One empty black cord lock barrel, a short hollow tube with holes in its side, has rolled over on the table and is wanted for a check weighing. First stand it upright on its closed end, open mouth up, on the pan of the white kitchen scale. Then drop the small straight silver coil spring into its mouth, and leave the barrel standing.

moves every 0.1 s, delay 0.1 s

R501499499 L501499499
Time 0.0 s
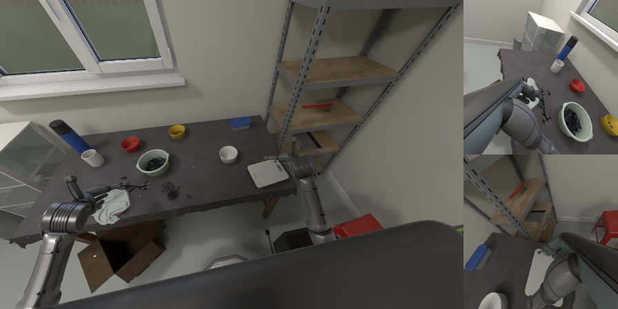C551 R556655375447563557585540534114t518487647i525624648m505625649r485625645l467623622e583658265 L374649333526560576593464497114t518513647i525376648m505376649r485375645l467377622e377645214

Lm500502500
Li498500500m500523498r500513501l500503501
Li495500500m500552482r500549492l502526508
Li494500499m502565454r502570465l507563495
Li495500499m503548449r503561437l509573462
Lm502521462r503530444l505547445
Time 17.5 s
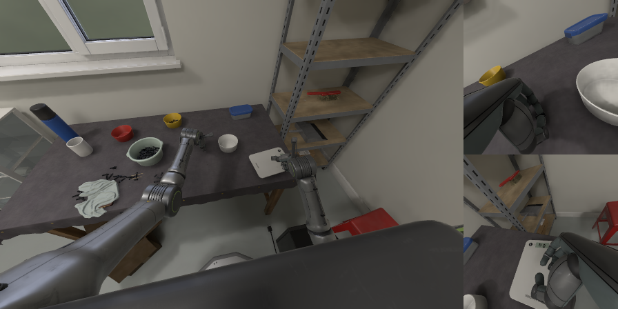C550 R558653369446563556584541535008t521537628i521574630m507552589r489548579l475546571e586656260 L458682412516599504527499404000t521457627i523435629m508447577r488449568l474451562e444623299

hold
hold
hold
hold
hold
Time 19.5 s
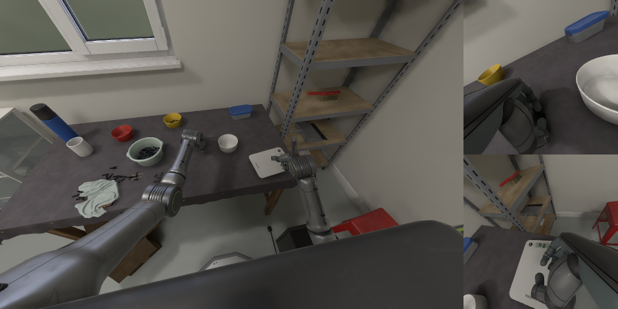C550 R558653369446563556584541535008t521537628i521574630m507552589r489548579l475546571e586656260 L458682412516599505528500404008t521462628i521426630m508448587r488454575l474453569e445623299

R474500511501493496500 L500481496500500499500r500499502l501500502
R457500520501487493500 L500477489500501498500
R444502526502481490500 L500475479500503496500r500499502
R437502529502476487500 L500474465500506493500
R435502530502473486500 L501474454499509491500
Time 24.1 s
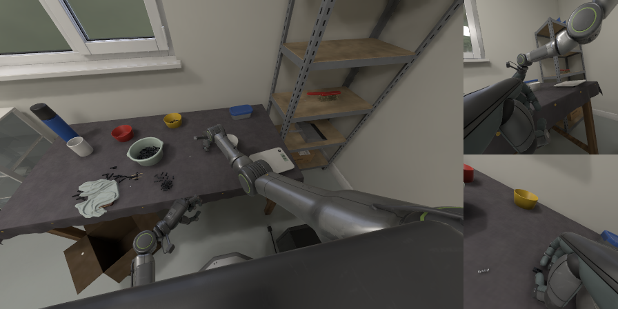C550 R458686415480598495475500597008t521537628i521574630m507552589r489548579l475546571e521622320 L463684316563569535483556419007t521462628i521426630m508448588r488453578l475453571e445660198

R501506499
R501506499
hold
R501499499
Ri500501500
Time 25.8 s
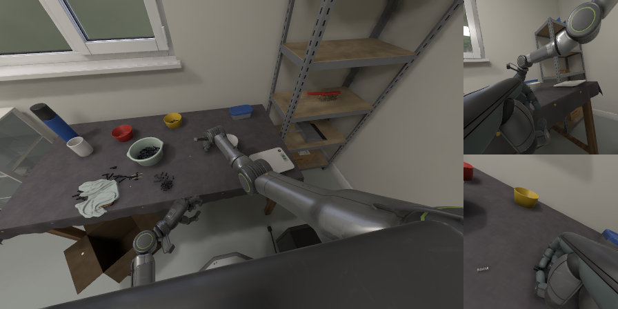C550 R458688415480598495475500597000t521542628i522567630m507552589r489548579l475546571e521622320 L463684316563569535483556419007t521462628i521426630m508448588r488453578l475453571e445660198

R501500499t500500499i500499499m500500499r500500499
Rt500502499i500497498m500500496r500500496l500501497
Rt500503499l501500497
Rm500500496r500500496
Rt500504499m500500496r500500497l501501497
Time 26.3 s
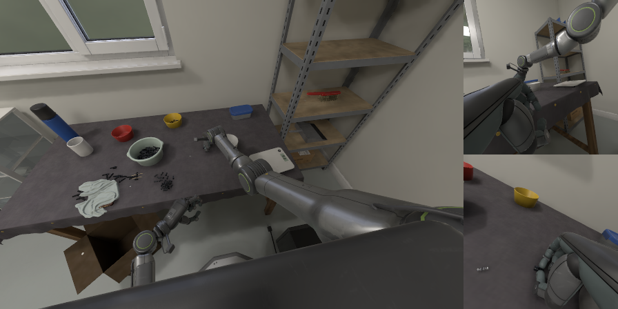C550 R458688415480598495475500597000t521542627i522566629m508552585r489548575l475546568e521621321 L463684316563569535483556419007t521462628i521426630m508448588r488453578l475453571e445660198

R500500499m500500496r499500497l500501497
Rm500500496r499500497
Ri500497499m500500496r500501497l500500497
hold
Rm500501497r500501498l500501498
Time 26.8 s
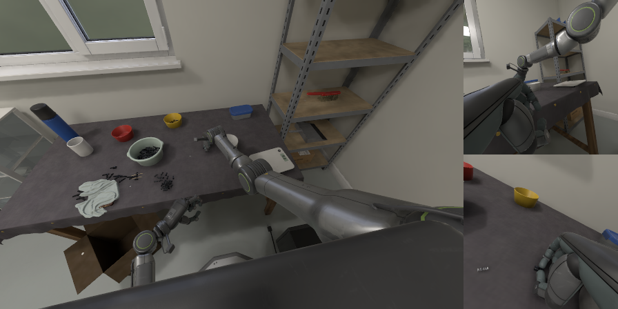C550 R458688415480598495475499597000t521543627i522566629m508552578r489548570l475547564e520621321 L463684316563569535483556419007t521462628i521426630m508448588r488453578l475453571e445660198

hold
Rr499501498
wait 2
R501497498
R501494498
R501490499
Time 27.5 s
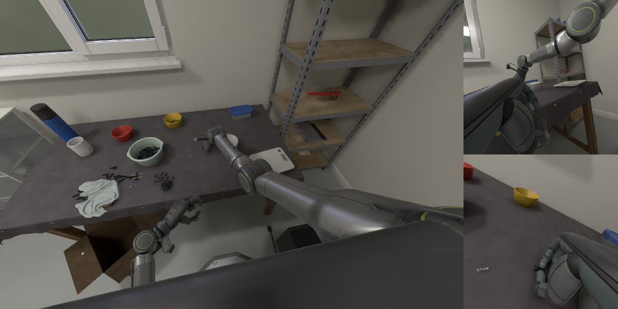C550 R458688415480598495475500597000t521543627i522566629m508553577r488549568l474548562e520621321 L463684317563569535483556419007t521462628i521426630m508448588r488453578l475453571e445660198

R501487499
R501485499
R501485499
R500488499
hold
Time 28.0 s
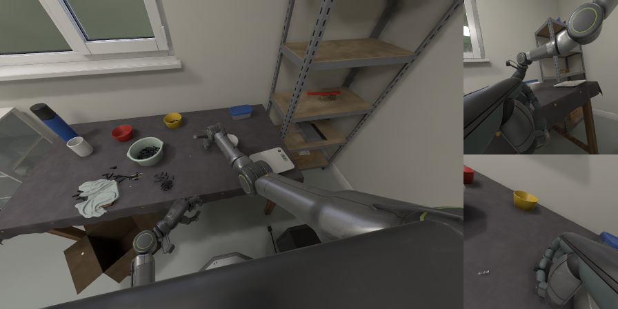C550 R458683415480598495475499597000t521543627i522565629m508553577r488549568l474548562e521623320 L463684316563569535483556419007t521462628i521426630m508448588r488453578l475453571e445660198

R500496499499500500500
R501498499
hold
hold
R508488497502498497500
R515478494504496494500
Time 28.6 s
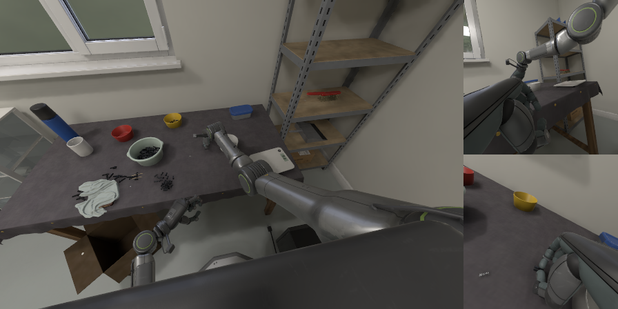C550 R458682415480598495475500597000t521543627i522565629m508553577r488549568l474548562e521623320 L463684316563569535483556419007t521462628i521426630m508448588r488453578l475453571e445660198

R526467490507494490500
R535463486510492488500
R545464483512490487500
R554467480514487488500
R562471478514484492500
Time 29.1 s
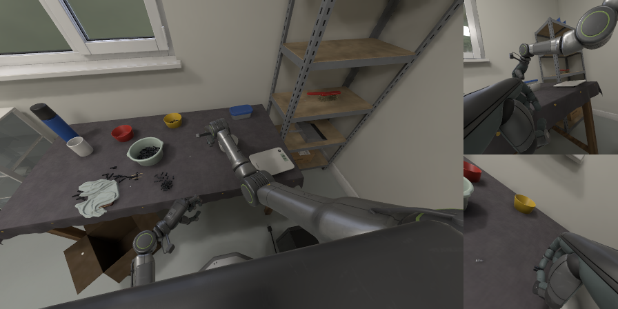C550 R470670411493600505466493594000t521543627i522565629m508553577r488549568l474548562e525634310 L463684316563569535483556419007t521462628i521426630m508448588r488453578l475453571e445660198

R570476477513481496500
R575481476510479499500
R578487476507477500500
R578491476505477498500
R577495475505478492500
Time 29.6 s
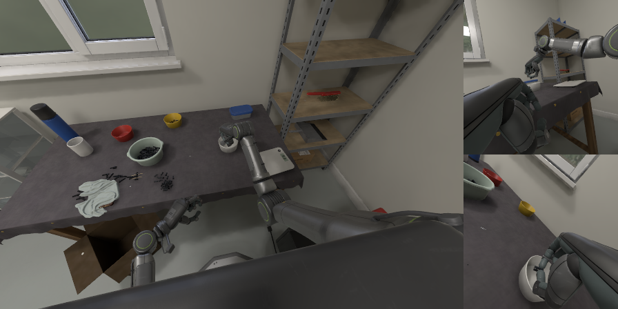C550 R497662403495598519442481580000t521543627i522565629m508553577r488549568l474548562e549647301 L463684317563569535483556419007t521462628i521426630m508448588r488453578l475453571e444660198

R574497475508480484500
R569500474513484477500
R562502475518487471500
R555504477522491469500
R550505478526494469500
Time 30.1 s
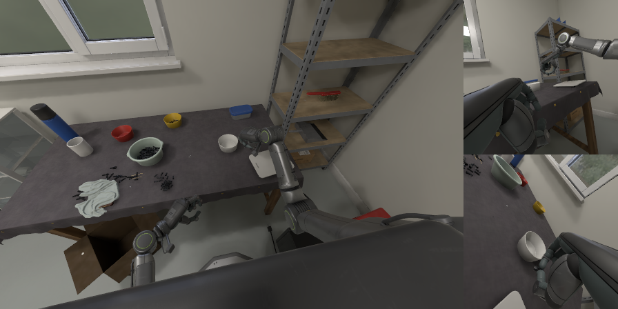C550 R525657394509594532423486562000t521543627i522565629m508553577r488549568l474548562e568647293 L466680315563569535484556419007t521462628i521426630m508448588r488453578l475453571e448656196

R546507480528495470500
R545510480531496471500
R546512480532496472500
R543519481532496474500
R538529484530496478500
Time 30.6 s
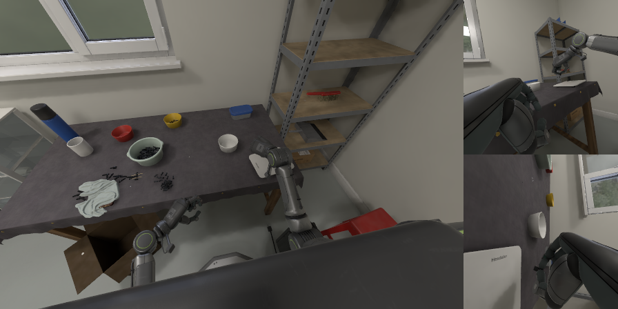C550 R544664389539562568415497552000t521543627i522565629m508553577r488549568l474548562e567661264 L463684317563569535483556419007t521462628i521426630m508448588r488453578l475453571e444660198

R528537487525496483500
R517538491516498489500
R508532494
R503520497
hold
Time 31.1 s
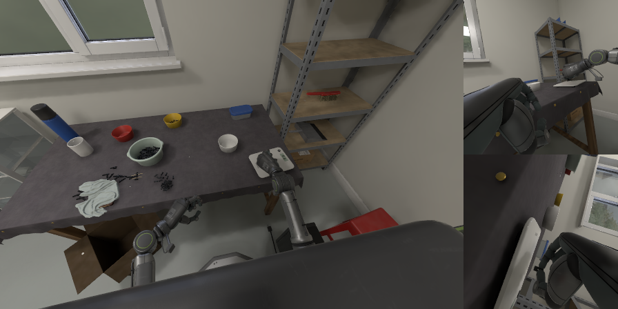C550 R556670385545535582412500548000t521543627i522565629m508553577r488549568l474548562e572658248 L466680315563569535484556419007t521462628i521426630m508448588r488453578l475453571e448656197

hold
hold
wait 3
R499498500
hold
hold
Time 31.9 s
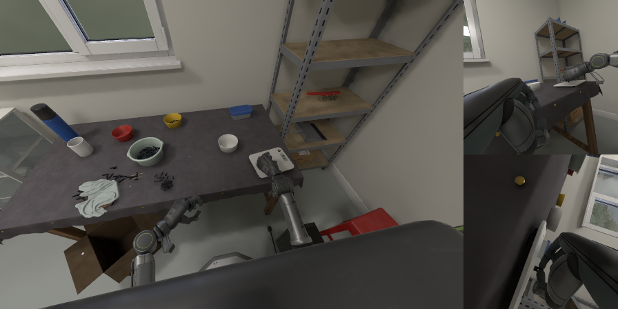C550 R553677386546535582413500549000t521543627i522565629m508553577r488549568l474548562e568663249 L463684317563569535483556419007t521462628i521426630m508448588r488453578l475453571e444660198

hold
R500501499
R500502499
R500503499
R500503499
R500503499
